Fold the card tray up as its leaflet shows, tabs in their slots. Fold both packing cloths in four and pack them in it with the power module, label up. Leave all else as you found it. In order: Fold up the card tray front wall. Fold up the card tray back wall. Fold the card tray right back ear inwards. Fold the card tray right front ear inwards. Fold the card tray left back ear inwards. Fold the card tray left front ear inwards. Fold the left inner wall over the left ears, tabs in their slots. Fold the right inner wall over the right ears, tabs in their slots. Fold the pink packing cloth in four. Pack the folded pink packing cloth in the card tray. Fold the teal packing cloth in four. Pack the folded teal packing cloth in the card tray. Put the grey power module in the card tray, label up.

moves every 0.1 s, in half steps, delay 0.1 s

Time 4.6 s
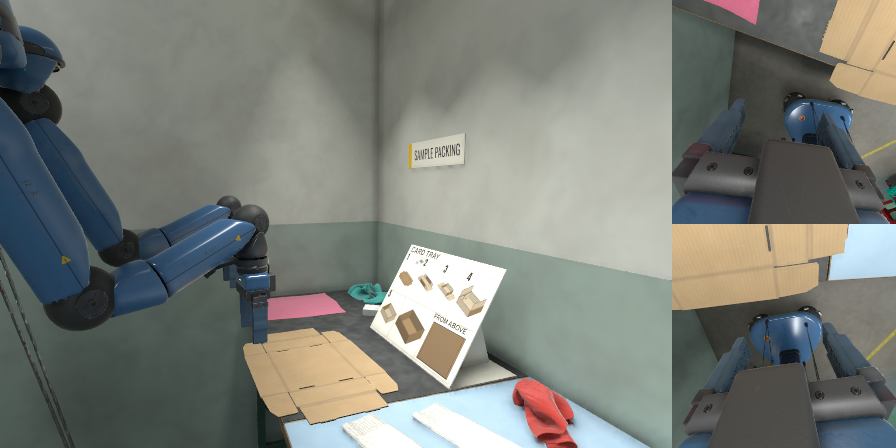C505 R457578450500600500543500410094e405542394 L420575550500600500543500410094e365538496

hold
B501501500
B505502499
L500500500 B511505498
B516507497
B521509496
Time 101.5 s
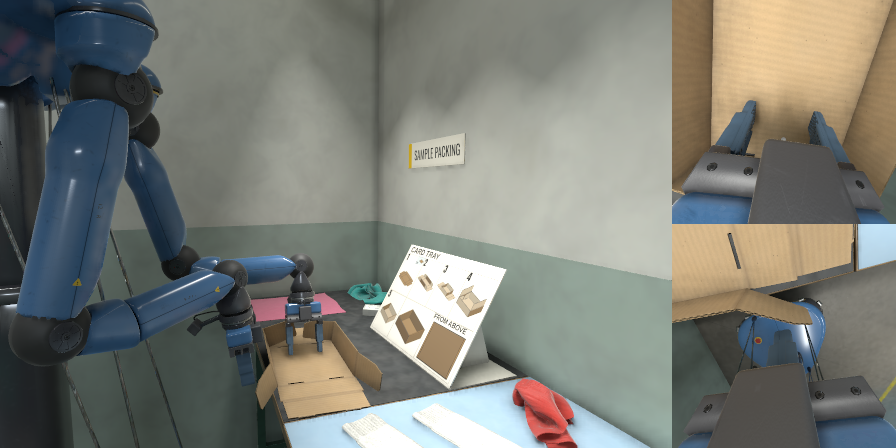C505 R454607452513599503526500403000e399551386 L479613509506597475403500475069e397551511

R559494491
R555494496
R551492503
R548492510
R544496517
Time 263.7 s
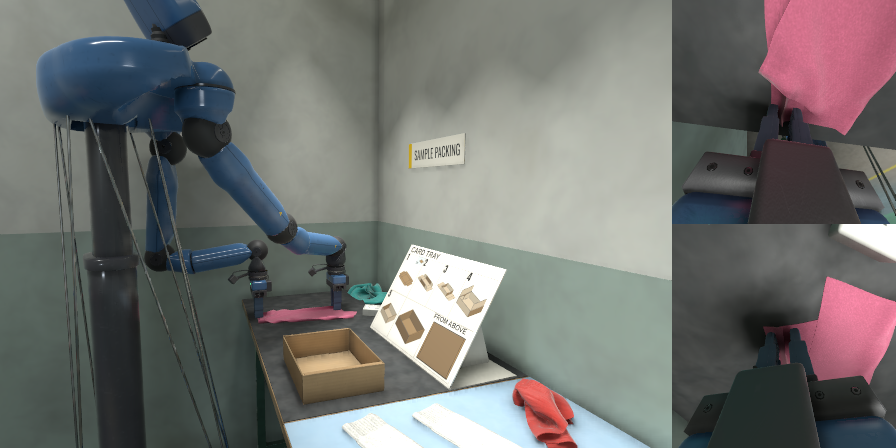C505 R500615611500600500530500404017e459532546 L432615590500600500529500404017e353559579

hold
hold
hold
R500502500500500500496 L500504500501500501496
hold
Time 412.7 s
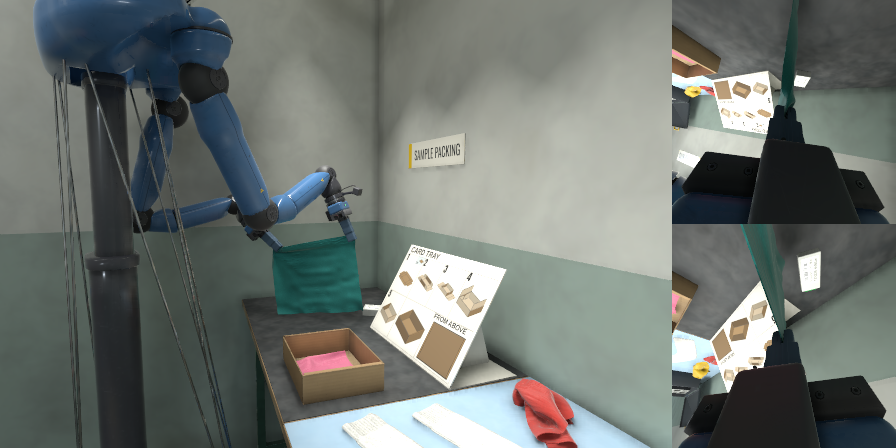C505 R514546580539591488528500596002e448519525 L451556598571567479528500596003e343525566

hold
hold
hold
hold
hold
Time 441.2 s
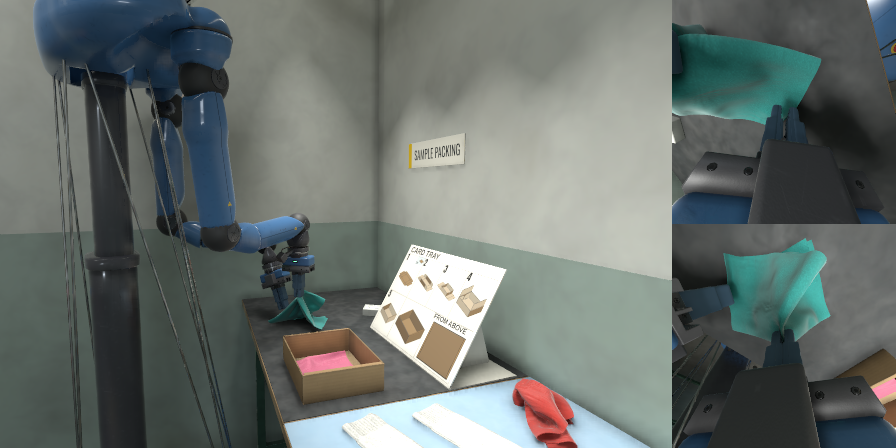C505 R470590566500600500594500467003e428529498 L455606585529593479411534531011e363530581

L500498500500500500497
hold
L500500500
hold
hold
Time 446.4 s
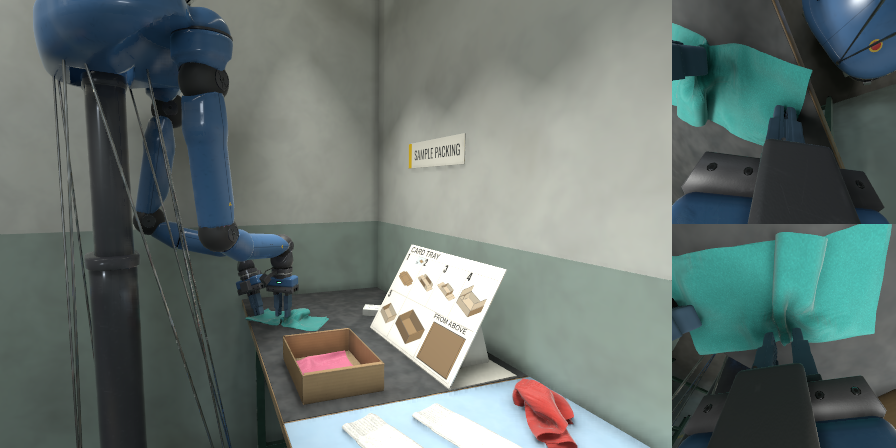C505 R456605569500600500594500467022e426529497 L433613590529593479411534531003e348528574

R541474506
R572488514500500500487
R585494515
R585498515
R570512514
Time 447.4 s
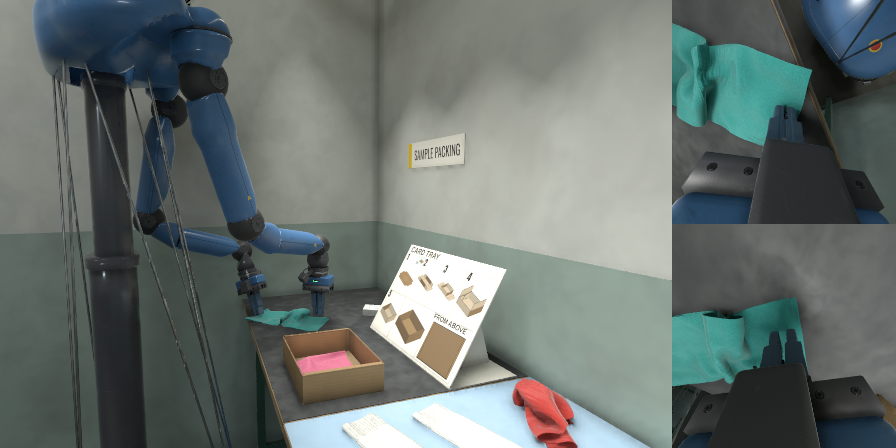C505 R486609575499600500594501467011e442524515 L433613590529593479411534531003e348528574

R501516501500500497496
R499516501500500500500
R500518500
R503516500
R510510498
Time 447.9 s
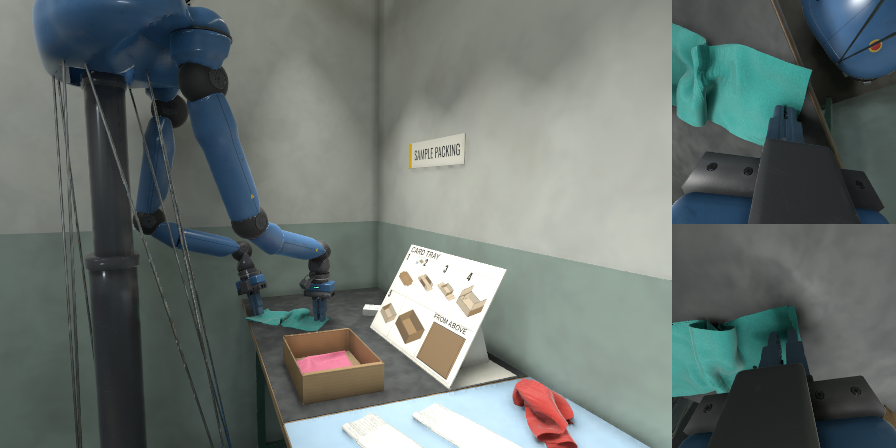C505 R486614575500600500594500467004e443524516 L433613590529593479411534531003e348528574

R515502495
R518502492
R520502491
R520502491
R520502491
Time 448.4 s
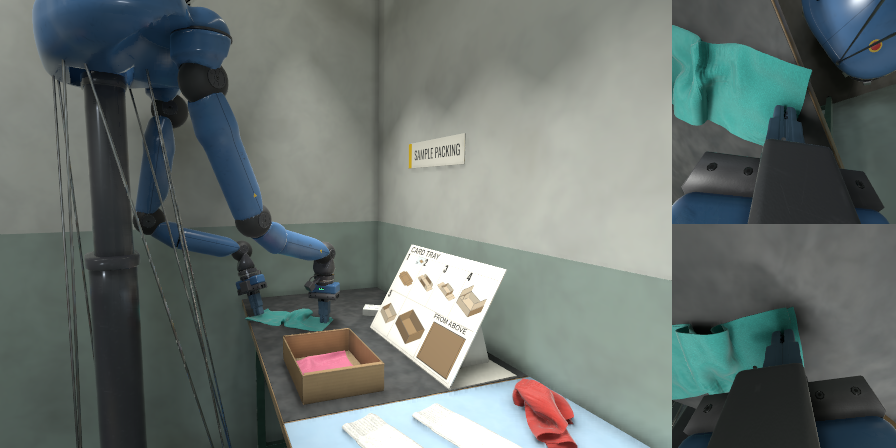C505 R491614573500600500594500467003e445523517 L433613590529593479411534531003e348528574

R520502494
R520502494
R520502491
R520502491
R518502492
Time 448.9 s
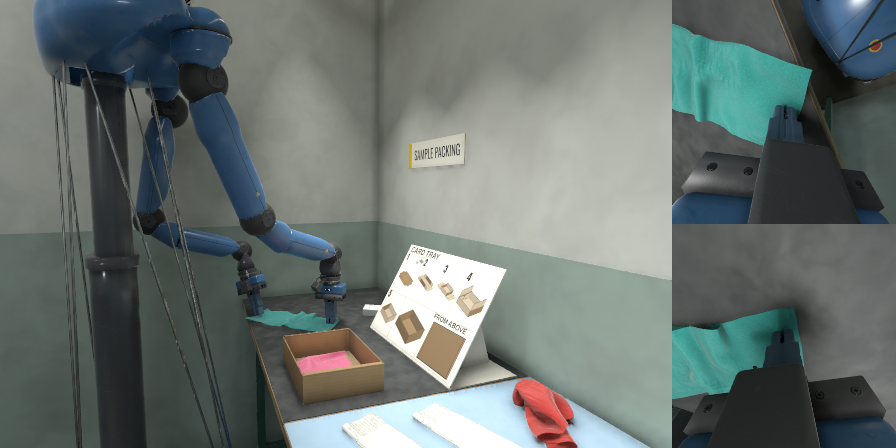C505 R497614571500600500594500467003e448522518 L433613590529593479411534531003e348528574

R518502492
hold
R504502498
hold
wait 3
R499488499 L499492501
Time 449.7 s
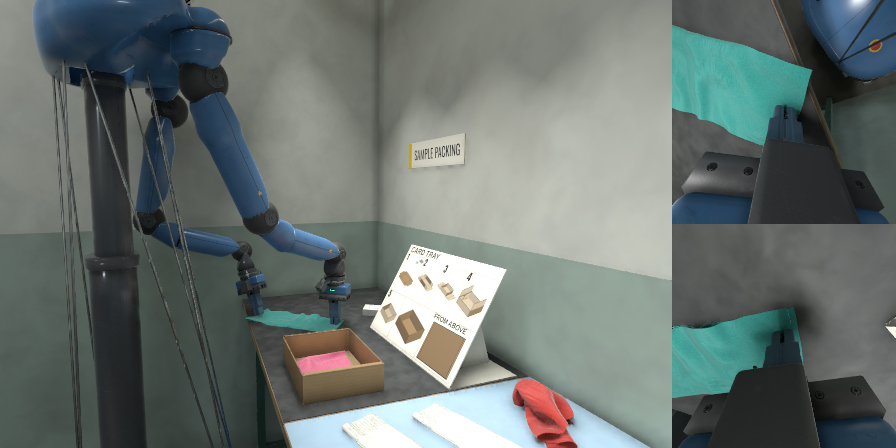C505 R499614570500600500594500467003e450521518 L433613590529593479411534531003e348528574

R497476500 L500480503
R497470500 L501472501
R490470496500500500510 L506472500500500500511
R469476489 L527480504503500506500
R444484483500500500521 L550486506507502510521
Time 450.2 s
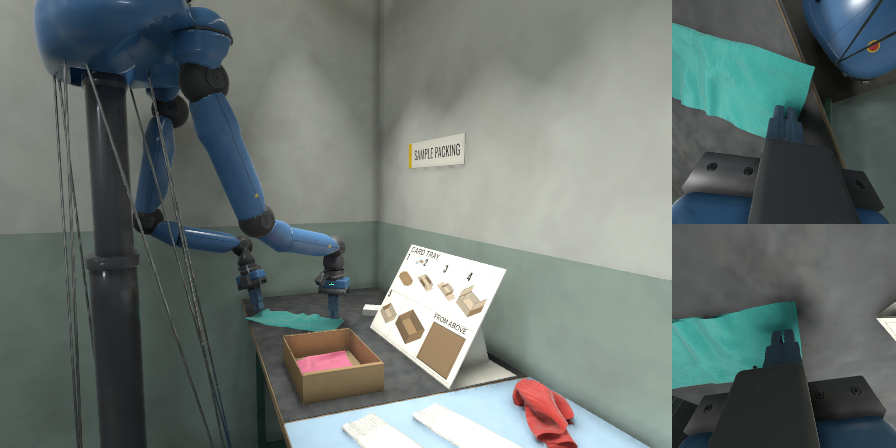C505 R497608570500600500594500467003e444524513 L434608590528594480411533531003e349528575

R433488480 L560488504510504512500
R433490480500500500519 L560488504509504514525
R433490480 L560488507509502514500
R434490482499500501508 L558490506509502511508
R446496490 L548498496509502511500
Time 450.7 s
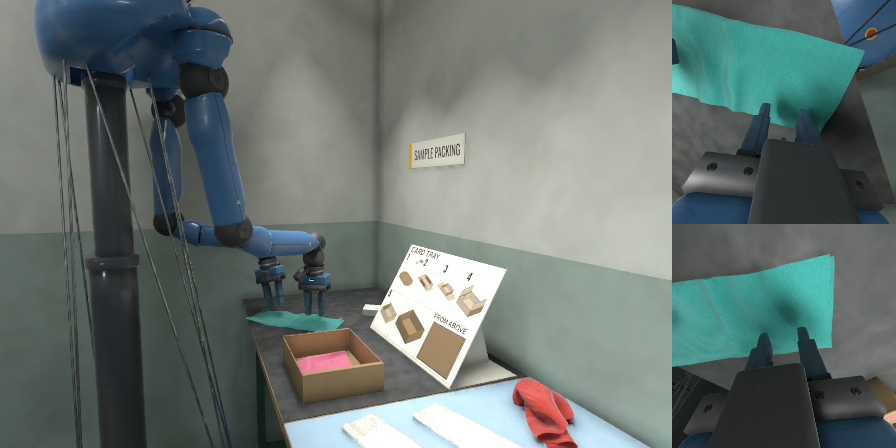C505 R479604564501600500594499467041e431529501 L451604592516598487409520536042e367530582

R459506500501502501507 L539504491507500510507
R465510505 L535508489507500510500
R466510507500502500508 L534510488507500510508
R466510507500504500500 L535510486506500508500
R465510505500504500508 L535508486506500508508
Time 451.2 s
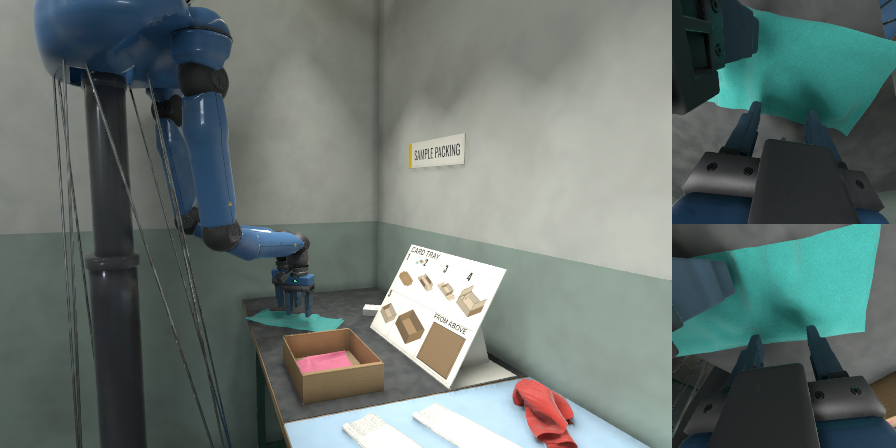C505 R468606565500600500594500465058e428529498 L461606589506600495408508537058e382528583

R465510505 L534508488509498508500
R468510505501502501500 L532508489507498507500
R475512506501500501500 L528512491504498504500
R482516508 L527516495
R486520509 L523520497
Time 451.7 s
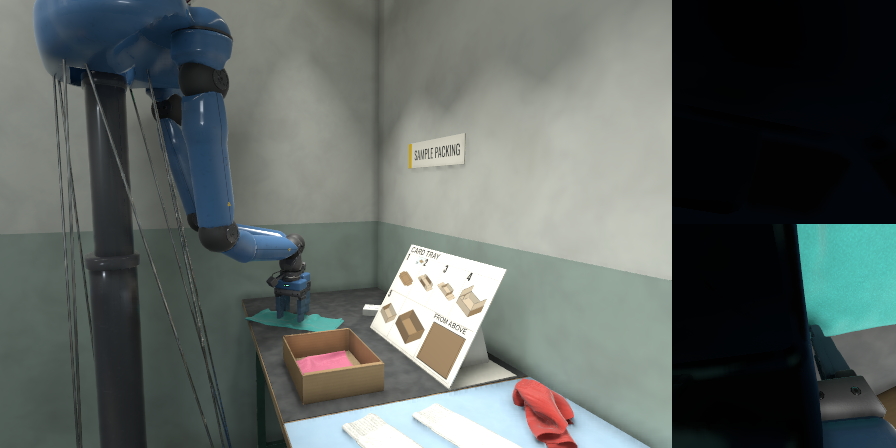C505 R462610565496600501591504459066e427529497 L466610587502600498408503540066e389527583

R487518507 L521520498
R487512507 L520512497
R489506506 L520506497
R489504506 L521504495
R489504506497488489492 L520506497504490507495
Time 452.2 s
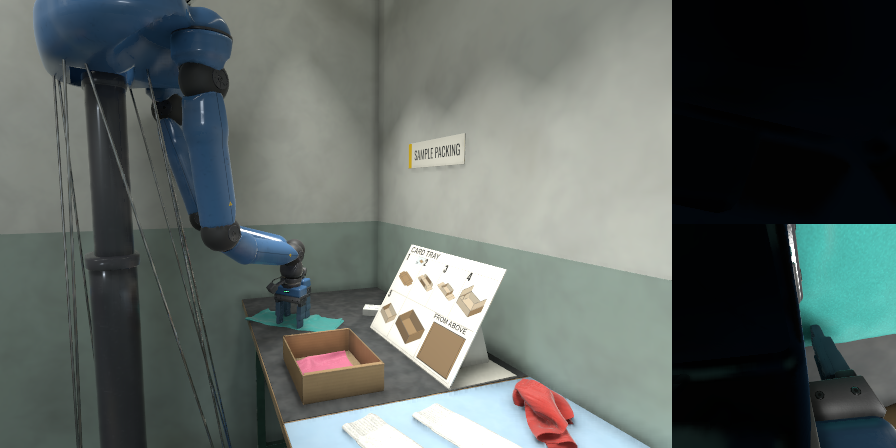C505 R462614565495600502591505458066e428529498 L466614587503600498409504541066e390526583

R489504506
R489506506496486490500
hold
R487504505
hold
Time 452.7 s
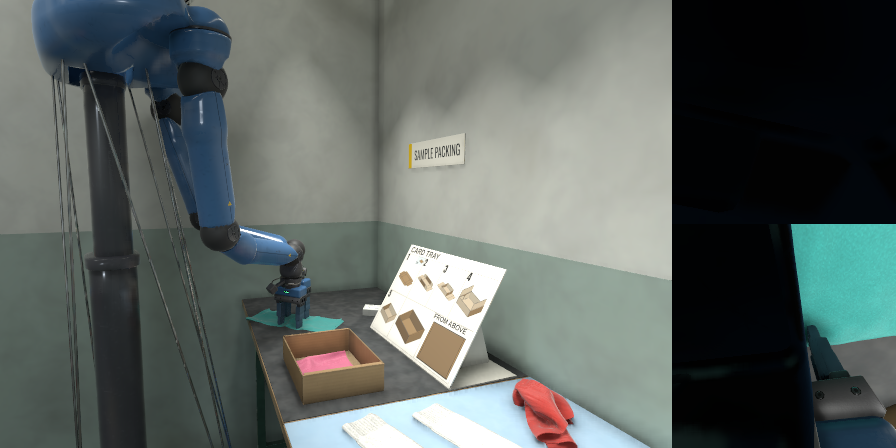C505 R462614565496600502591505458058e428529498 L466614587503600498409503541061e391526583

R487504505496488490493 L521506495504490507497
hold
hold
L523506497503488506497
hold
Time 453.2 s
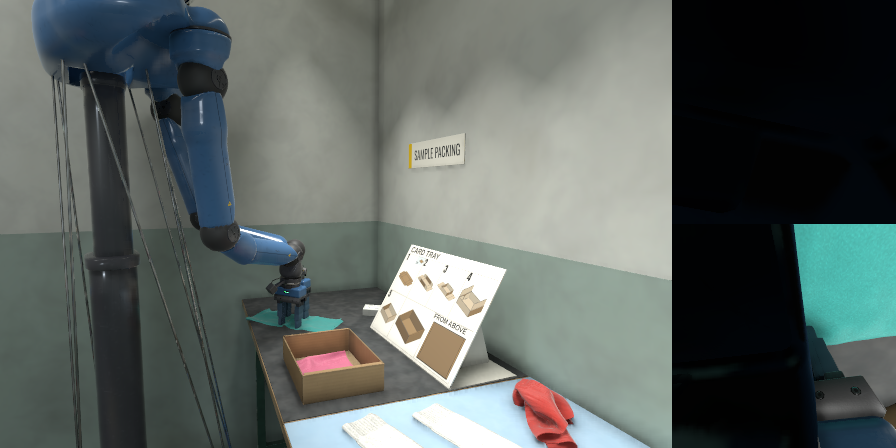C505 R462614565496600502591504458051e428529498 L466614587502600498409503542059e391526583

hold
R487504505496486490496 L521506495503490506497
hold
R489504506496488490496
hold
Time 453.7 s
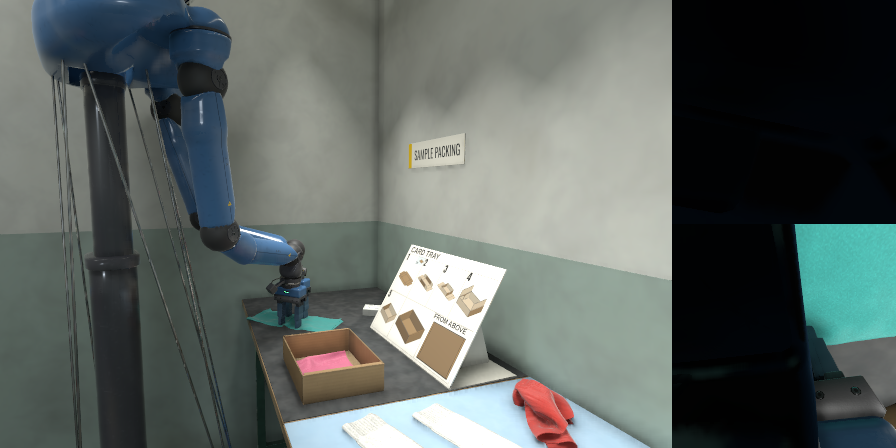C505 R462614565496600502591504458049e428529498 L466614587503600498409503542053e391526583

hold
hold
R489504506494488492494 L523506497503488506494
hold
R489504506496486490500
hold
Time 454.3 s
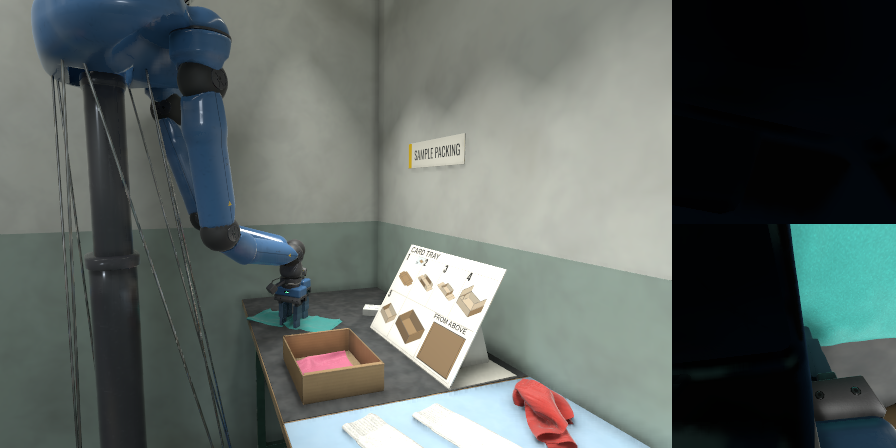C505 R462614565496600502591505458041e428529499 L466614587502600498409503541053e391526583

hold
hold
R489504506496488490496 L521506495504490507495
hold
R489504506496488490496
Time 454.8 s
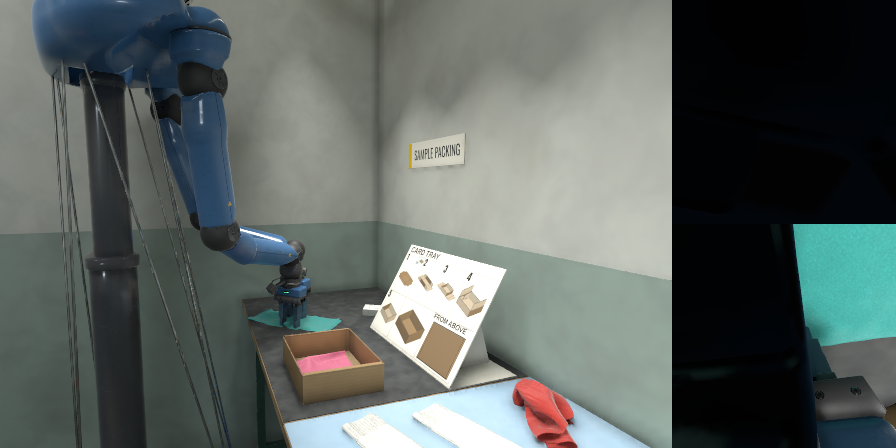C505 R462614565496600502591504458041e428529499 L466614587503600498409503541043e391526583

hold
hold
hold
R489504506496488490495 L521506495503490506495
hold
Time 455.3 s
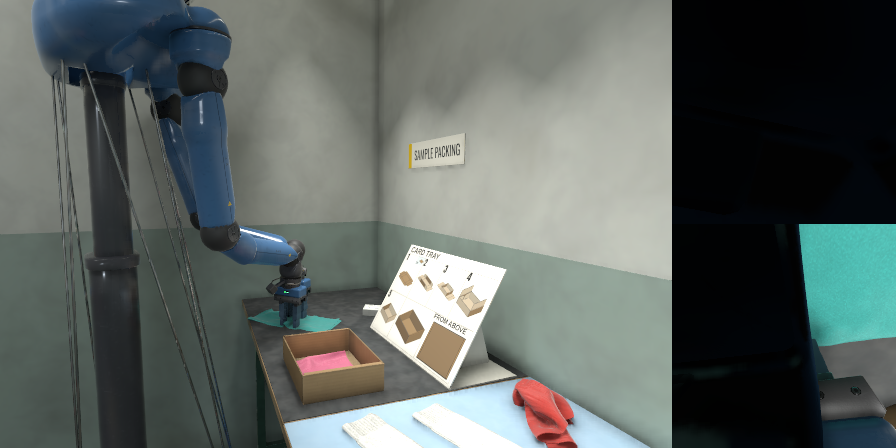C505 R462614565496600502591504458032e428529498 L466614587503600498409503541043e391526583

hold
hold
hold
hold
R487504505496488490495 L521506495504488507495
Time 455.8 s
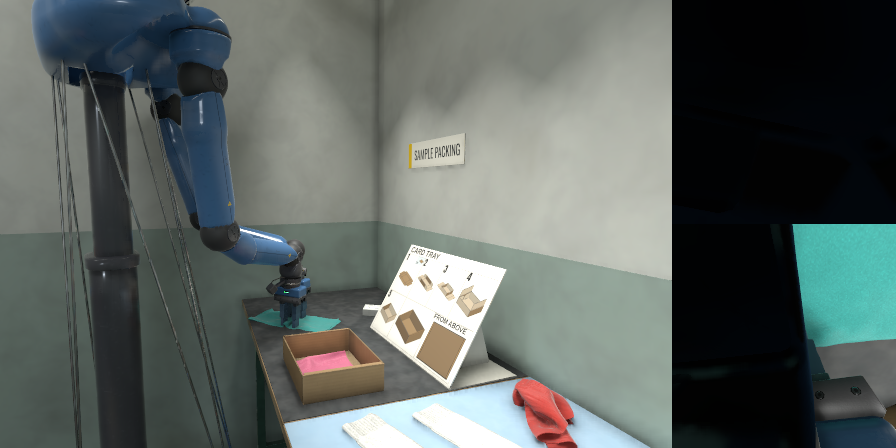C505 R462614565496600502591505458032e428529498 L466614587503600498409503542038e391526583

hold
R489504506494486492495
hold
R489504506496488490500
hold
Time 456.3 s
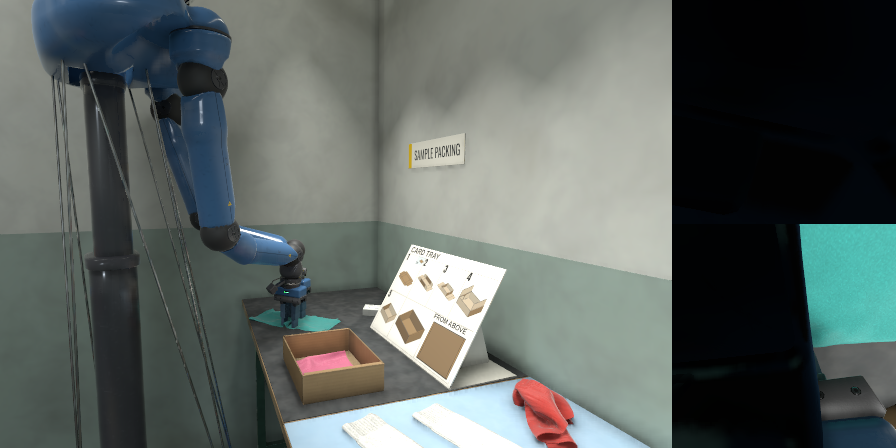C505 R462614565496600502591505458027e428529498 L466614587503600498409503541033e391526583

R489504506496488490495 L521506495504490507494
hold
hold
hold
hold
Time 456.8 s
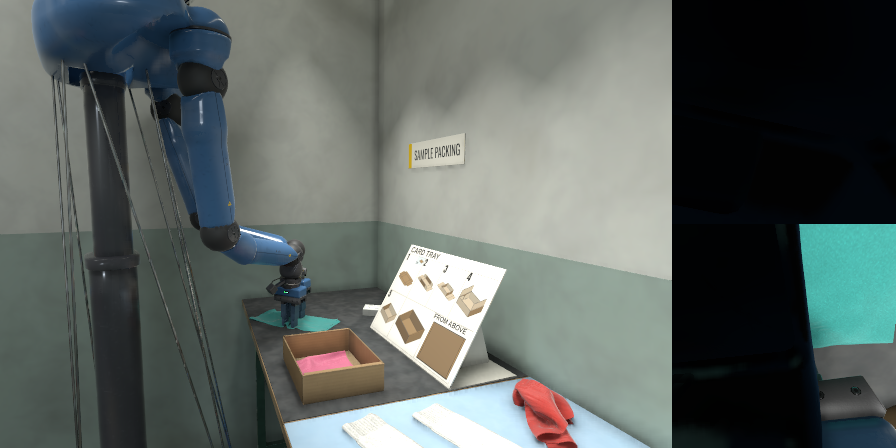C505 R462614565496600503591505458023e428529498 L466614587503600498409503541028e391526583

hold
R487504505496488490494 L520506497504490507495
hold
hold
hold
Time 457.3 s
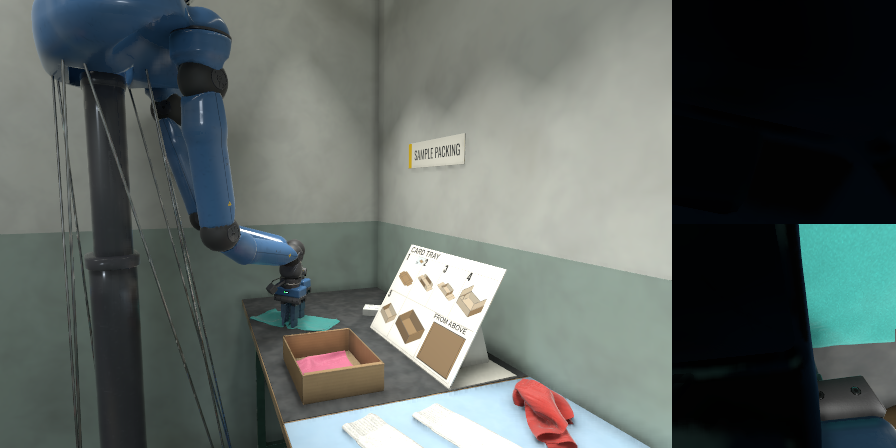C505 R462614565496600503591505458017e428529498 L466614587503600498409504541023e391526583

R490504504494488489495 L520506497504488507495
hold
R489504506496488490496 L520504497503490508495
hold
R489504503493488490496 L520504497504490507495
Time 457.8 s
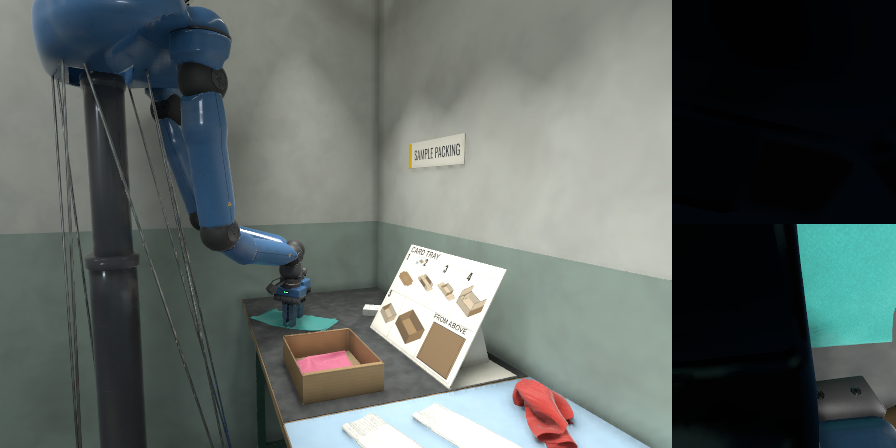C505 R462614565496600503591505458011e428529498 L466614587503600498409504541014e391526583

hold
L520504497504490507497
hold
R490504504494488489495
hold
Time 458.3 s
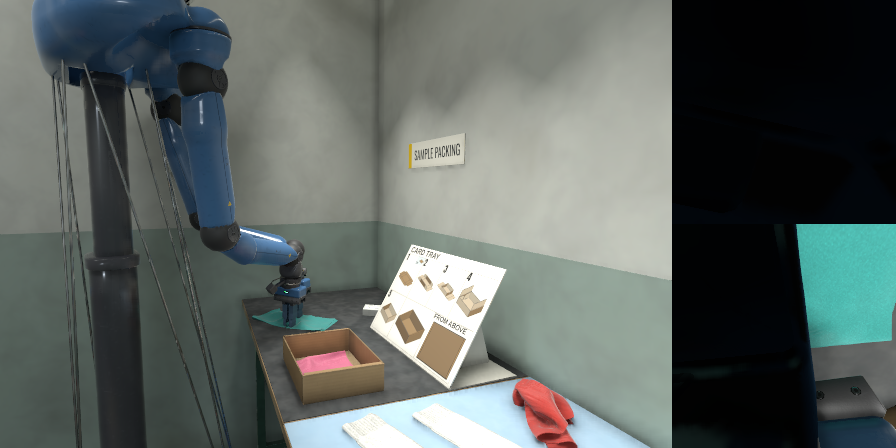C505 R462614566496600503591505458009e428529498 L466614587504600498409505541007e390526583

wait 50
R493504502493488490505 L516504498
R497502500493488490510 L511504500504488510503
R499502499 L507504501
R500504497494490492505 L503504503506490508507
R500504497 L499504504
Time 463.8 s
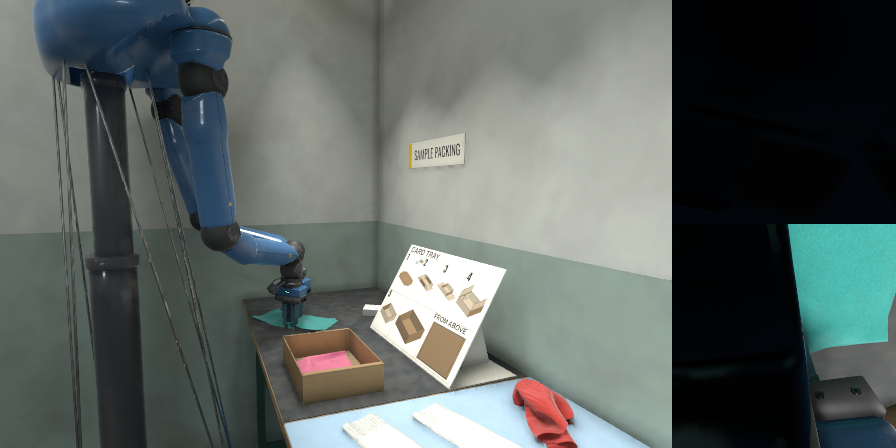C505 R463614565496600502591504459019e428529499 L466614587503600498408504540009e390526583

R503502497 L494504503503494508507
hold
R500502497497494494506 L500504503
hold
hold
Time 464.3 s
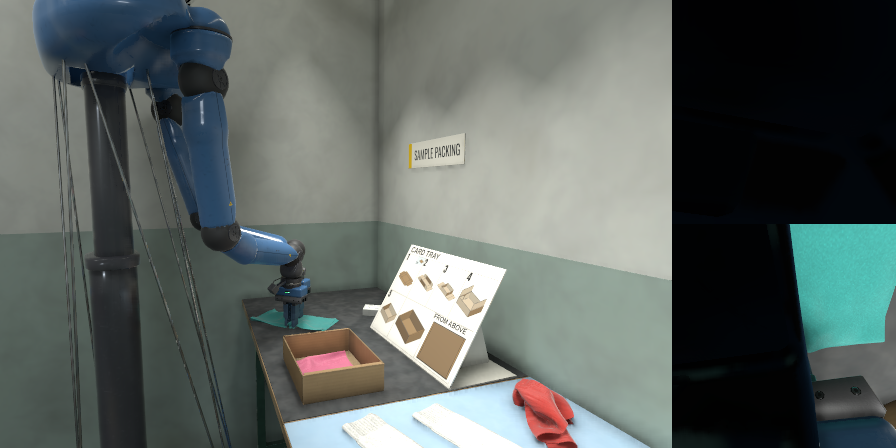C505 R463614565498600500592502462014e428529499 L465614588501600500408501538020e391526583

hold
R497502500498496496507 L501504501500496503507
hold
hold
hold
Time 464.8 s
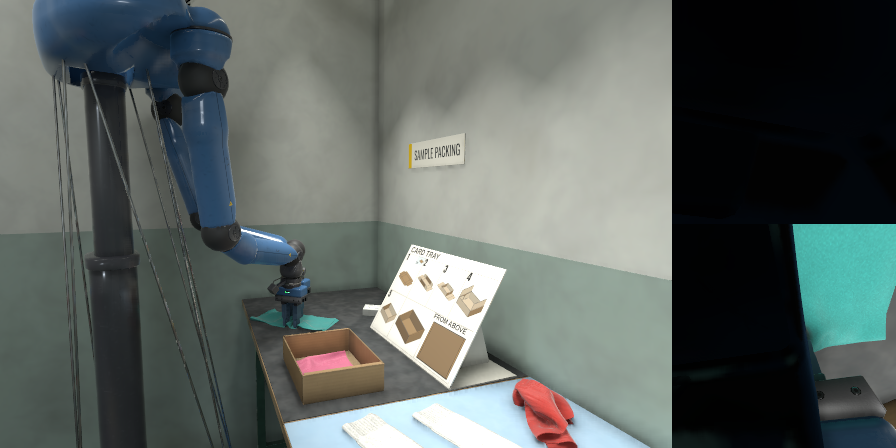C505 R463614565499600500592501462027e428529499 L465614588501600500408501538020e391526583

hold
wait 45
R499502499500496497506 L501504501500496503506
hold
L503504503
hold
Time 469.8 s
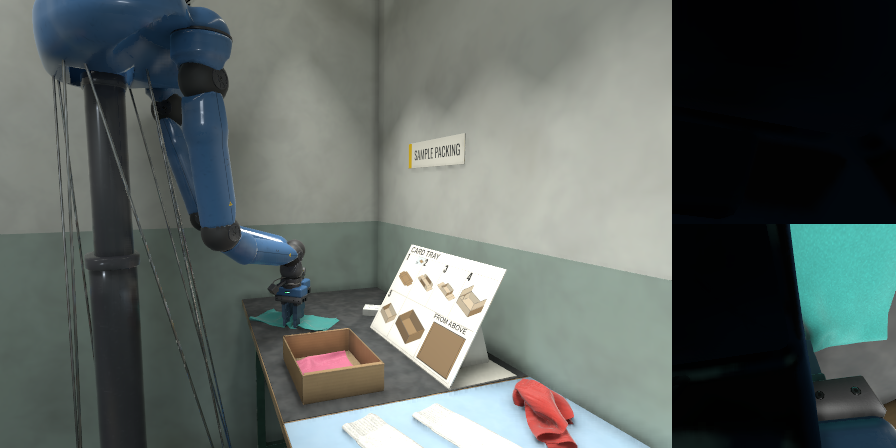C505 R464614565499600500592502462033e428529499 L465614588501600500407501538027e391526583

R496502499
hold
R497502497500496497507 L501504501500498503507
hold
R497502497498496496506 L503504503500496503507
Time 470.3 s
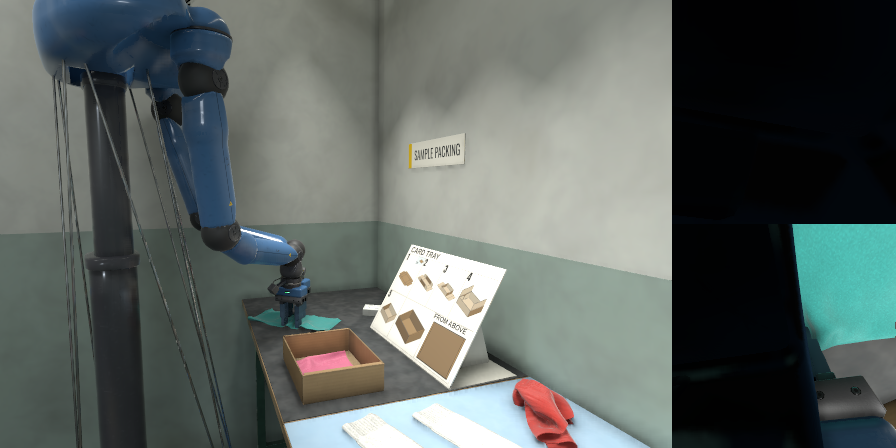C505 R463614565498600500592502462040e428529499 L465614588501600500408501538040e391526583

hold
R497502497500496497507 L504504501499496501506
hold
R497502497500496497507 L503504503500496503507
hold
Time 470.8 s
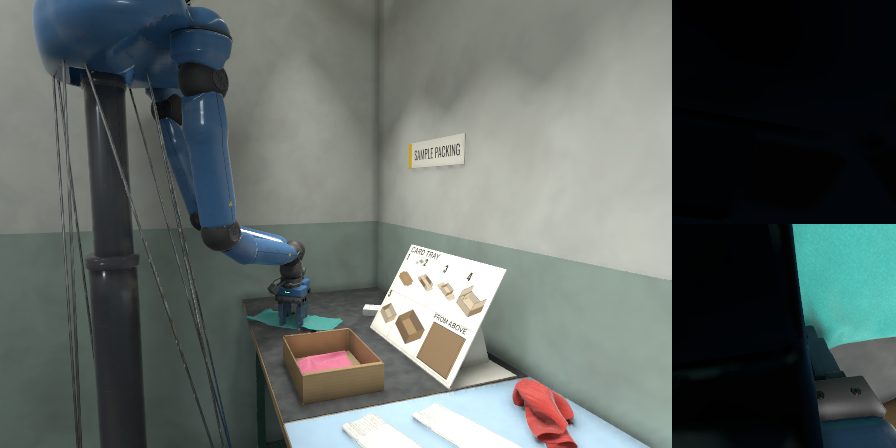C505 R464614565499600500593501462060e428529499 L465614588501600501408501538059e390526583

R497502497500498497506 L504504504499498501507
hold
R496502496500496497500
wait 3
R497500497500496497503 L504502504499496501503
R496494496 L504494504499496501503
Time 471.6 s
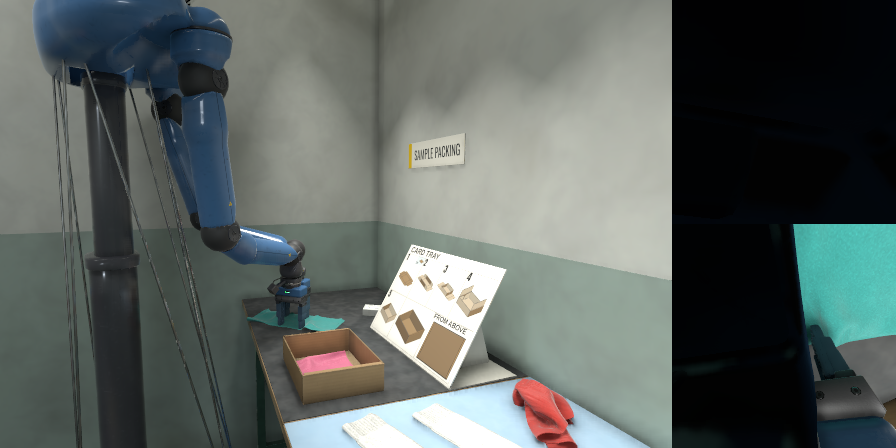C505 R463614565498600500592501462066e428529499 L465614588501600501408501538066e391526583

R496486496 L504488504500496503503
R497482497 L504482504
R496480496 L504480501499498501500
R499480499 L500480500
R500482500 L500482500
